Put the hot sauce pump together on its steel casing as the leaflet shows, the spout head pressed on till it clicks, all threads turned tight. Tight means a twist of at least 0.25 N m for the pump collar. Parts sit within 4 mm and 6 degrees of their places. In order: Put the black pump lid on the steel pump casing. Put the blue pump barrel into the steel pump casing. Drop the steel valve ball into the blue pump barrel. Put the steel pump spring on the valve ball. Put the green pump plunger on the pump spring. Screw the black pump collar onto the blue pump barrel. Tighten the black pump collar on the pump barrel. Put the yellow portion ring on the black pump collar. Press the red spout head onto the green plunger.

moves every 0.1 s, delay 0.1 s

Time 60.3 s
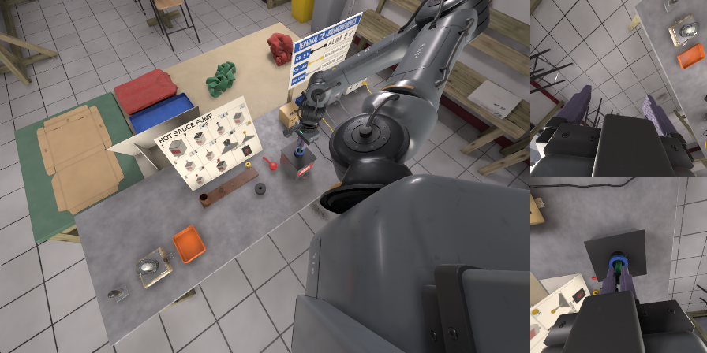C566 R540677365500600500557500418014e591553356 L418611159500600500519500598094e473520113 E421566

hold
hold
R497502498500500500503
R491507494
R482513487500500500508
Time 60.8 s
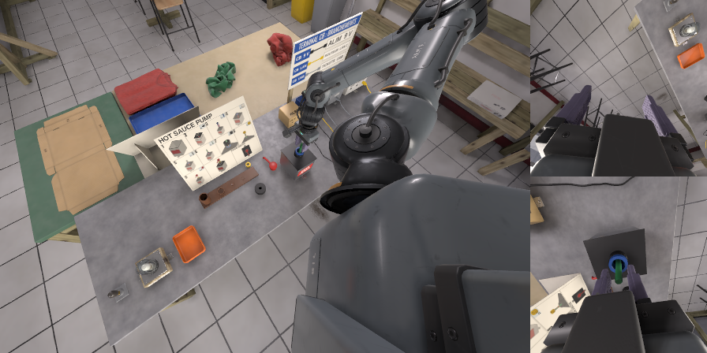C566 R538679363500600500557500418032e589554358 L418611159500600500519500598094e473520113 E421566

R473520481
R467525476500500500507
R465527474
R463527474500500500508
R463527474
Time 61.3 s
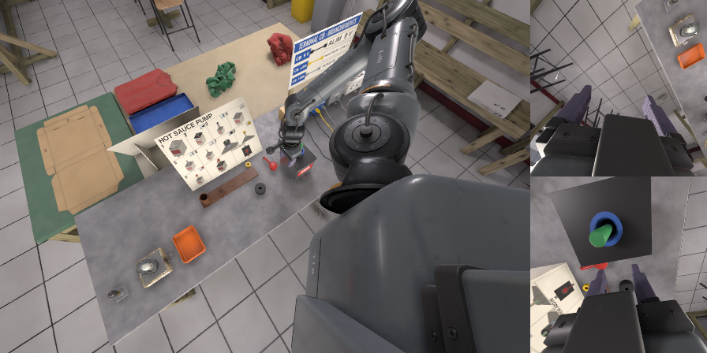C566 R521692351500600500557500418055e567566370 L418611159500600500519500598094e473520113 E421566

R463527473500500500508
R464527473
R464527474500500500507
R466526475e447524497
R472521479500500501504
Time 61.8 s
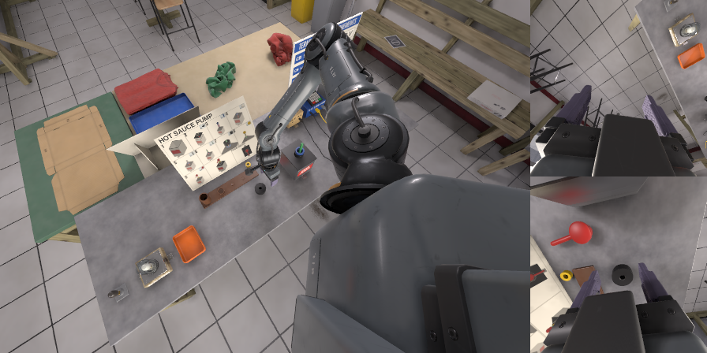C566 R500708336500600500557500418070e536582372 L418611159500600500519500598094e473520113 E421566

R480514486
R489508492
R495503497
R499501499
hold
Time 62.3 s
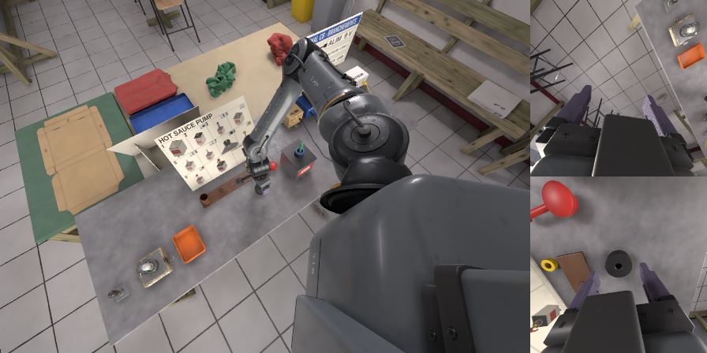C566 R494712332500600500557500418073e528586370 L418611159500600500519500598094e473520113 E421566

hold
hold
R500506501
R500513500
R500517499
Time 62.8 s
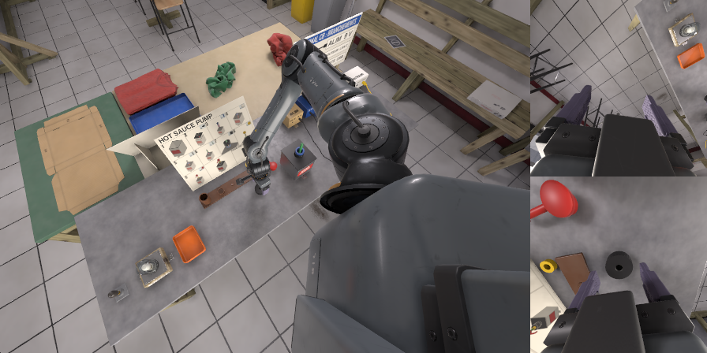C566 R494715332500600500557500418073e526588370 L418611159500600500519500598094e473520112 E421566

R500519500
R500518500
R500515500
R500508500
hold
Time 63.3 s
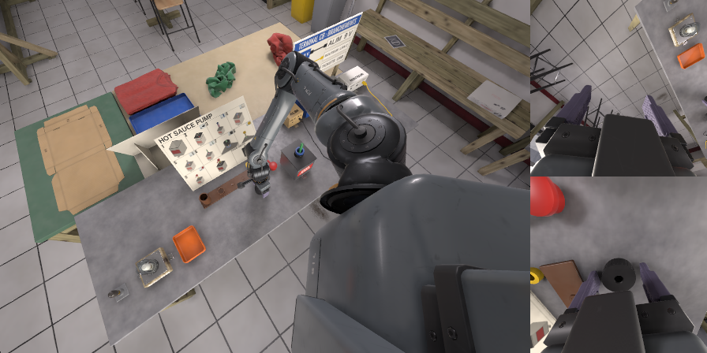C566 R494723332500600500557500418073e523593367 L418611159500600500519500598094e473520113 E421566

hold
R500500500
R500500500500500500460
R500500500500500500460
R500500500500500500460
hold
R500500500500500500460
R500500500500500500460
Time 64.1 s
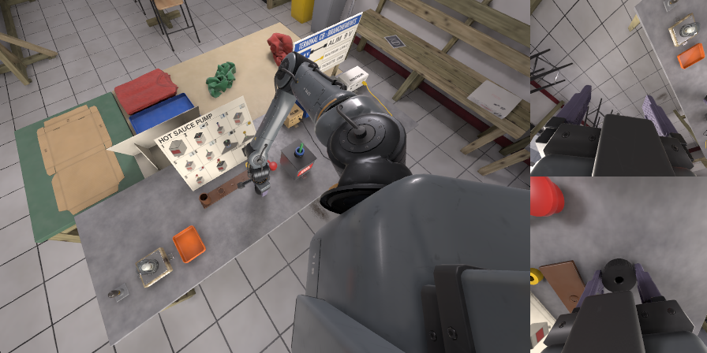C566 R494723332500600500557500418054e523593367 L418611159500600500519500598094e473520113 E421566

R500499500500500500490
R501493500500500500490
R502485502500500500490
R508475507
R515467511
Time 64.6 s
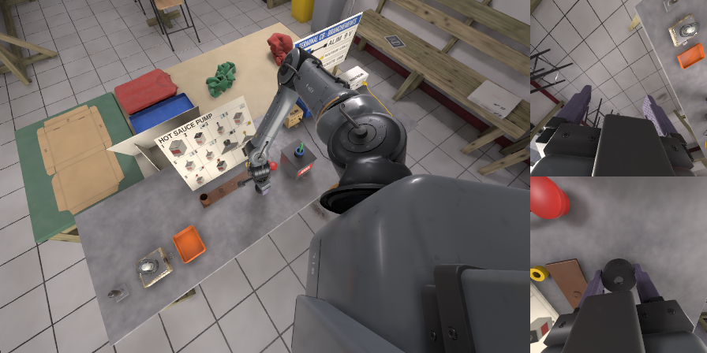C566 R496717333499600500557500418054e528588370 L418611159500600500519500598094e473520113 E421566

R521464515
R523463517
R524462518
R525462518
R524462518
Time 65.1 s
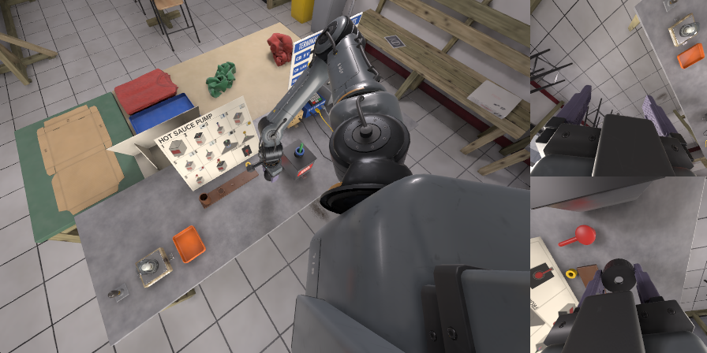C566 R508696342499600500557501418054e553573372 L418611159500600500519500598094e473520112 E421566

R524463518e554479489
R524463518
R525463517
R524464517
R521468515
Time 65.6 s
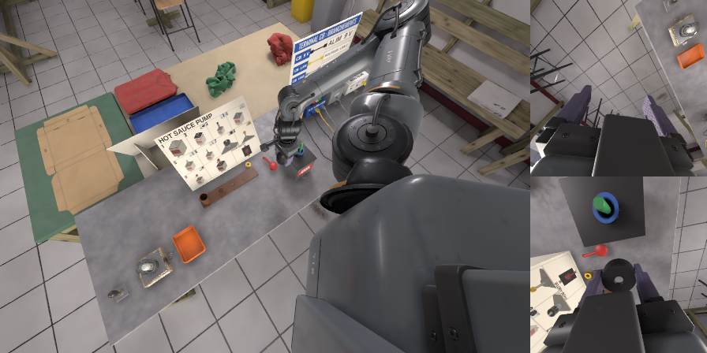C566 R522675352499600500557501418054e581562363 L418611159500600500519500598094e473520112 E421566

R515476511
R510485508
R505493504
R502498501
R500499500
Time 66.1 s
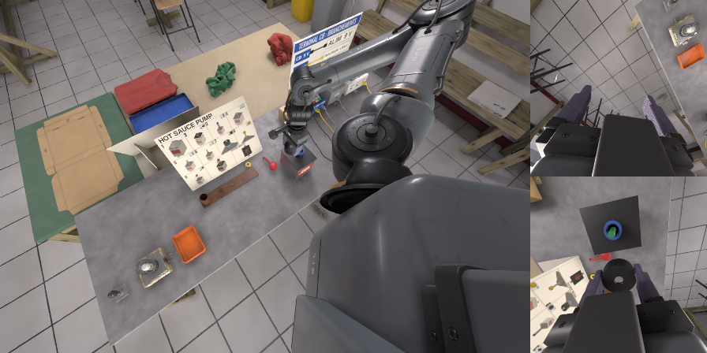C566 R527667355500600500557500418054e589558358 L418611159500600500519500598094e473520113 E421566

Re500502500
hold
hold
hold
hold
R506500505
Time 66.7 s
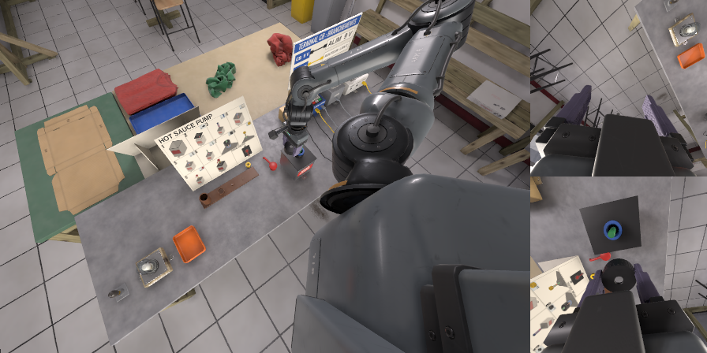C566 R527667355500600500557500418054e589558358 L418612159500600500519500598094e473520112 E421566

R514499510
R523498516e518493485
R528499519e521493482
R523503517e514497487
R515508511
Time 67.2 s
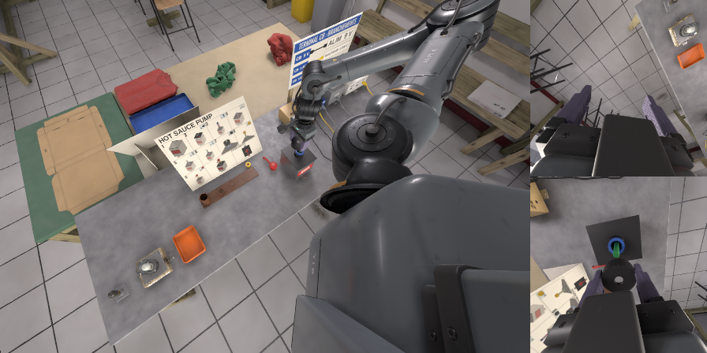C566 R537667363500600500557500418054e597555351 L418611159500600500519500598094e473520112 E421566

R507511505
R502512501
R500517501
R500523500
R499527500e490512510
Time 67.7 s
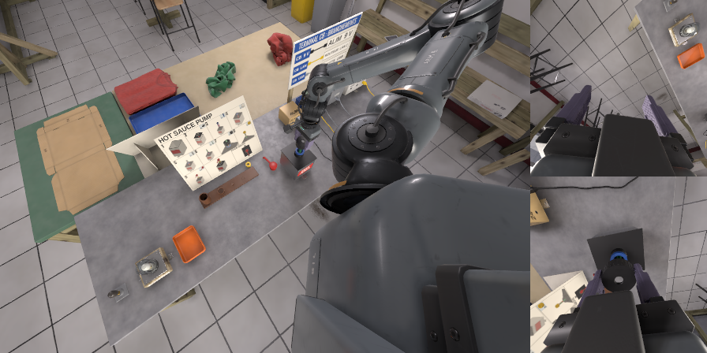C566 R540675365500600500557500418054e595557354 L418611159500600500519500598094e473520113 E421566

R499528500e488512511
R500524500e488508510
R501518500e491507507
R501509500e496505503
hold
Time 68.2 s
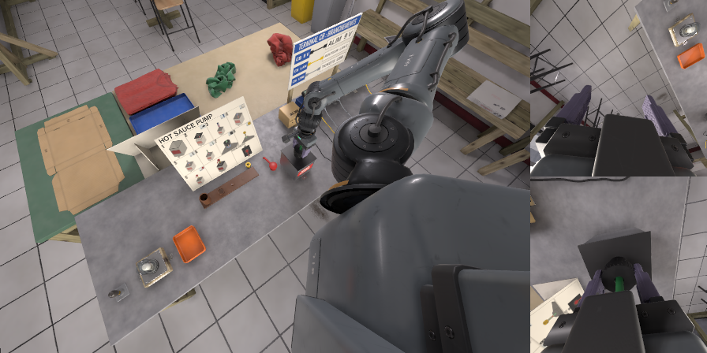C566 R540687365500600500557500418054e590562358 L418612159500600500519500598094e473520112 E421566

hold
R500502500500522500500
R500503500500543500500e505509497
R500503500500549500500
R500503500500550500500e506510496
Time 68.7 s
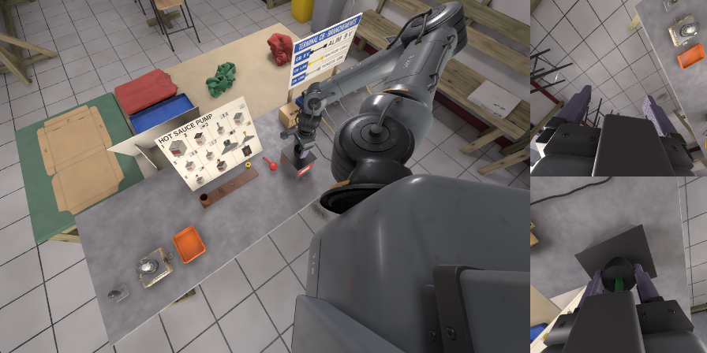C566 R540687365500600500519500402054e592564357 L418611159500600500519500598094e473520112 E421566

R500503500500551500500
R500503500500551500500e506511495
R500503500500551500500
R500503500500551500500e508512494
R500503500500551500500
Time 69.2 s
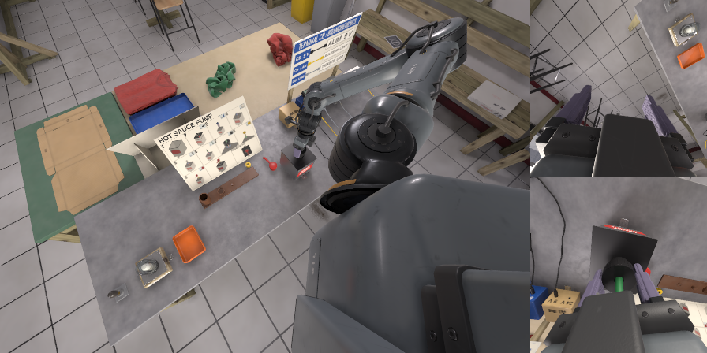C566 R540687365500600500430500428054e596569354 L418611159500600500519500598094e473520112 E421566

R500503500500551500500e507512494
R500503500500551500500
R500503500500550500500e505513494
R500503500500550500500e507515492
R500503500500551500500
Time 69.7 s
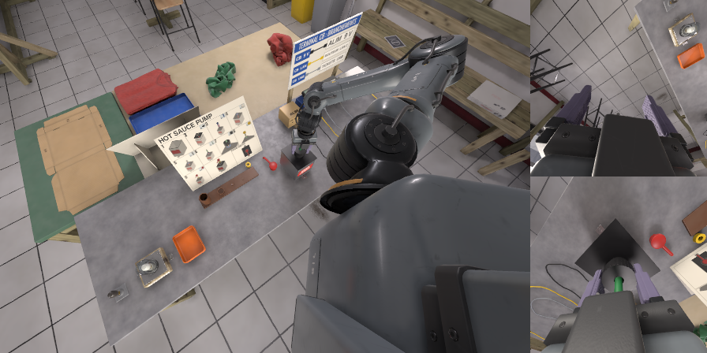C566 R540687365500600500401500516054e599576350 L418611159500600500519500598094e473520112 E421566

R500503500500551500500e505514493
R500503500500551500500
R500503500500551500500e505517491
R500503500500551500500
R500503499500551500500e503515492
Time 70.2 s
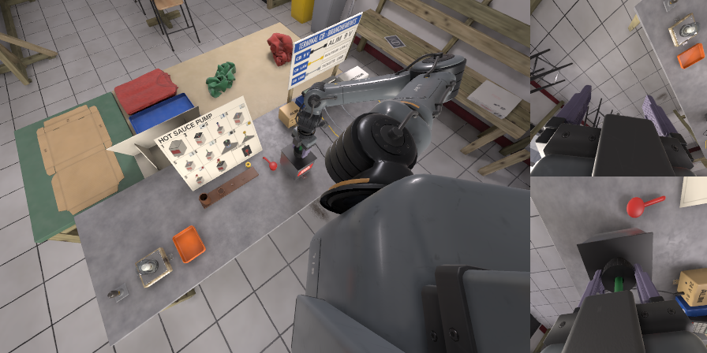C566 R540687365500600500457500590054e602583346 L418611159500600500519500598094e473520112 E421566

R500503499500551500500e501504498
R500503499500551500500
R500503499500551500500
R500503499500551500500e498501501
R500503499500550500500
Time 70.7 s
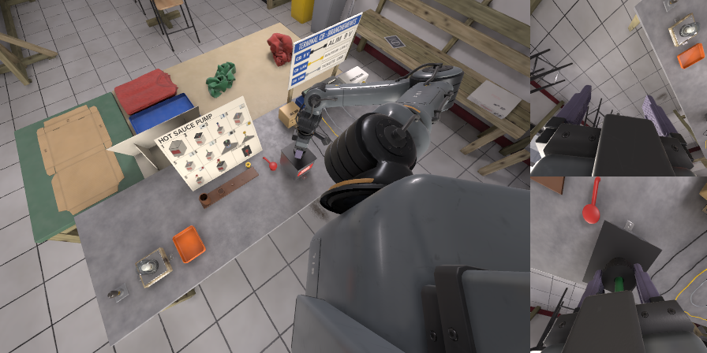C566 R540687365500600500550500586054e602585345 L418611159500600500519500598094e473520112 E421566

R500503499500550500500e498499502
R500503499500551500500
R500503499500551500500
R500503499500547500500e501512494
R500503499500529500500
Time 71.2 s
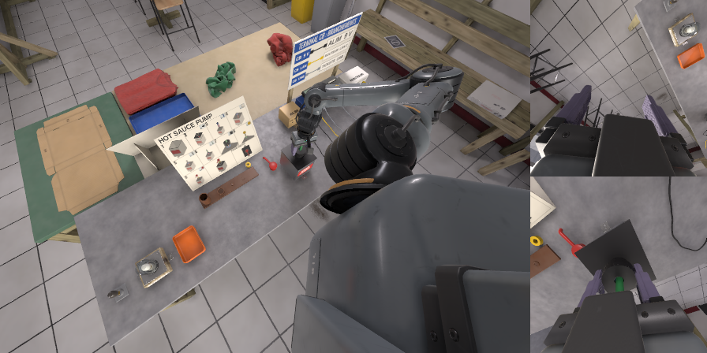C566 R540687365500600500600500509054e603587344 L418611159500600500519500598094e473520112 E421566

R500503499500511500500
hold
hold
R500500499
hold
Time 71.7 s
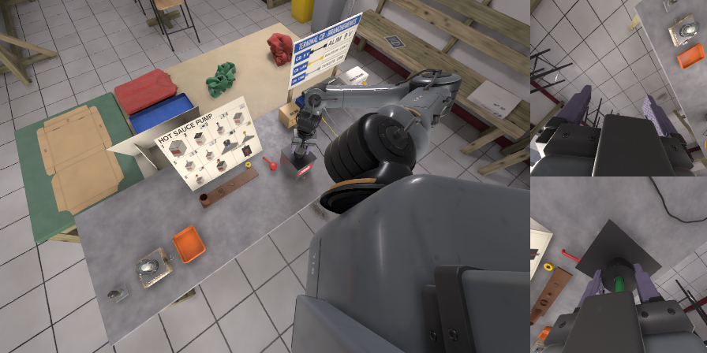C566 R540688365500600500600500492054e603588343 L418611159500600500519500598094e473520112 E421566

hold
hold
R500500500500500500512
hold
hold
hold
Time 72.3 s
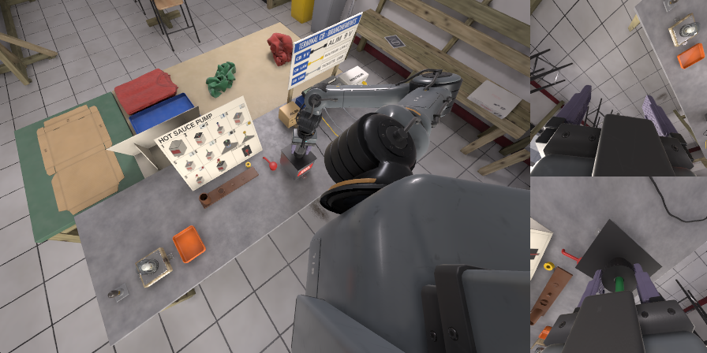C566 R540688365500600500600500492061e603588343 L418611159500600500519500598094e473520113 E421566

hold
hold
R500500500500498500500
R500501500500482500500
R501502500500461500500e496490507
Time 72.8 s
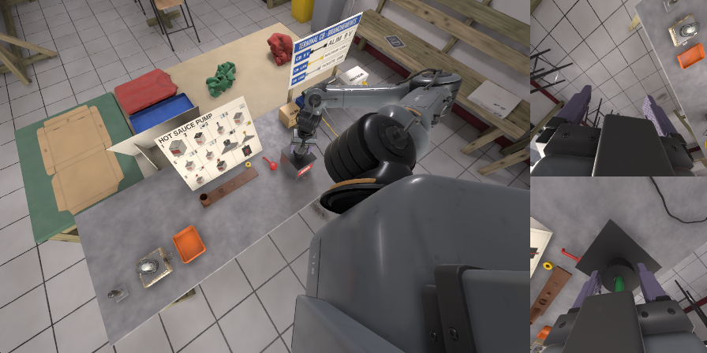C566 R540688365500600500600500503066e603586344 L418611159500600500519500598094e473520113 E421566

R501502500500450500500
R501501500500448500500e496486508
R500500500500448500500e495487508
R500500500500448500500e495489507
R500500500500448500500
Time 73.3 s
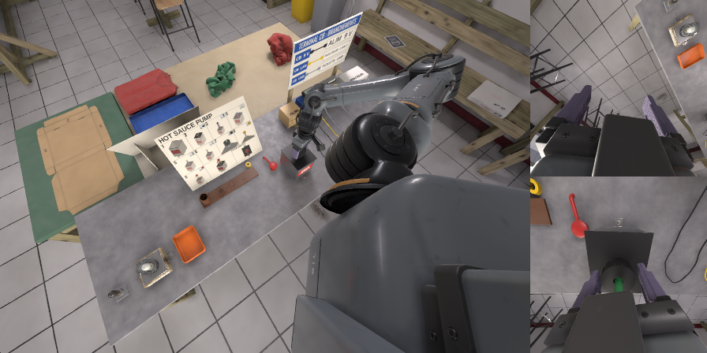C566 R540688365500600500552500585066e600579348 L418611159500600500519500598094e473520113 E421566

R500500500500448500500e493485509
R500499501500448500500e492488508
R500500500500448500500
R500500500500448500500e494488507
R500500500500447500500
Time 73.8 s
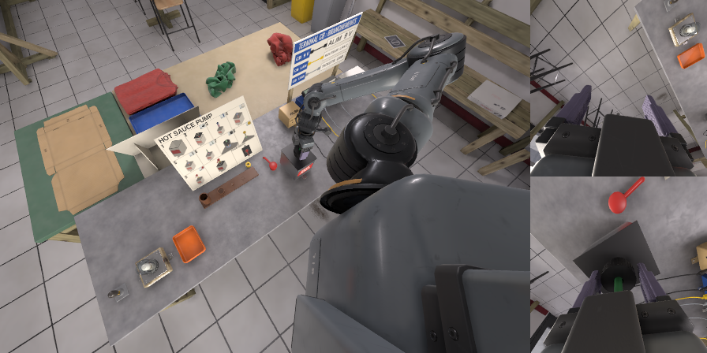C566 R540688365500600500456500590066e597572353 L418611159500600500519500598094e473520113 E421566

R500500500500448500500e494490506
R500500500500448500500
R500500500500448500500e493490506
R500500500500448500500
R500500500500448500500e493490505
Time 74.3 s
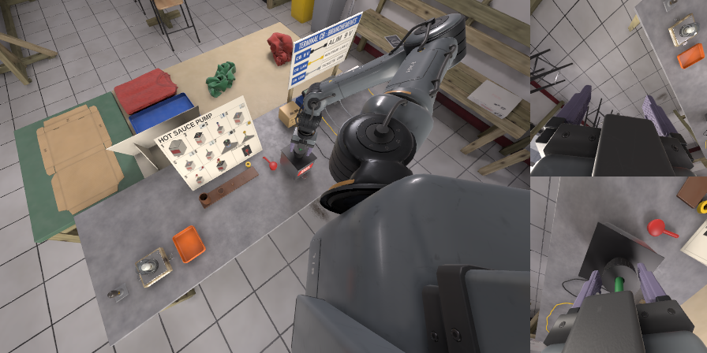C566 R540688365500600500401500510066e592565357 L418611159500600500519500598094e473520113 E421566

R500500500500448500500
R500500500500448500500e494493504
R500500500500448500500
R501500500500448500500e495493503
R500500500499449500500
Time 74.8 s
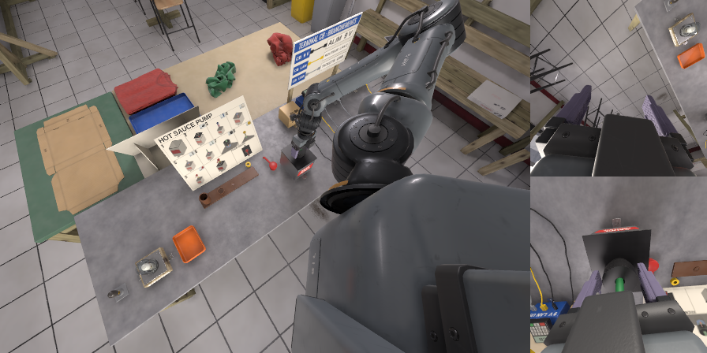C566 R540688365500600500438500422066e588561359 L418611159500600500519500598094e473520113 E421566

R500500500499466500500
R500500501500487500500
R500500500
R499500500500500500460
R500500500500500500460
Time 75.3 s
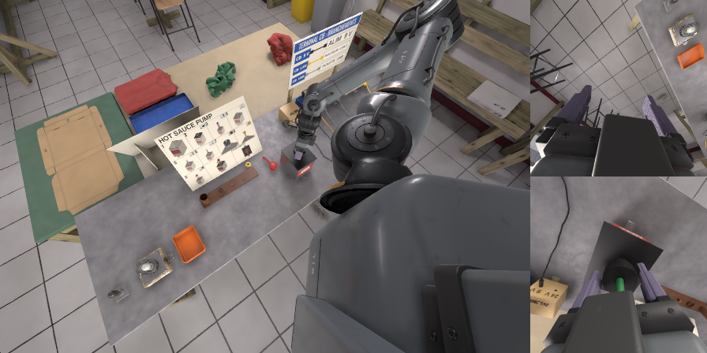C566 R540688365500600500465500406066e586560360 L418611159500600500519500598094e473520113 E421566

R500500500500500500460
hold
R500500500500500500490
R500500500500500500490
R500500500500502500490
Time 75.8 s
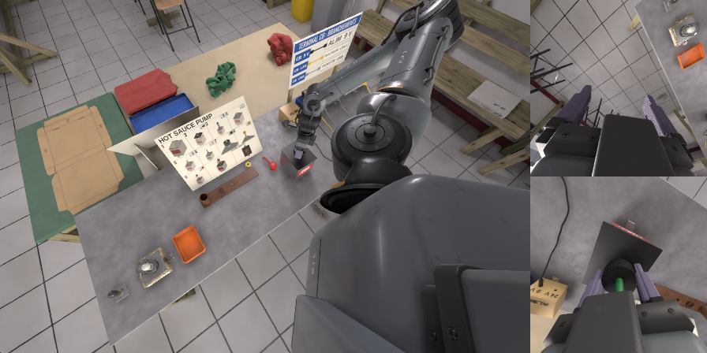C566 R540688365500600500465500406054e586560360 L418611159500600500519500598094e473520113 E421566

R500500500500518500500e505505497
R500500500500537500500
R500500500500547500500
R500500500500550500500e507507496
R501500500501550500500
